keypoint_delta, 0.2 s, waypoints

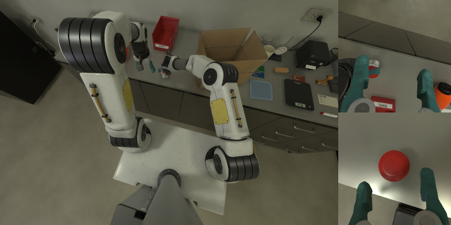R -20 663 580, -11 83 54, 98 0 20, 72. L -123 529 470, 0 100 0, -96 0 27, 72. Camera 1609, 0 92 38, 100 0 0

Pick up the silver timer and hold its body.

R500502503500501499500501499 L500500500500500500500500500
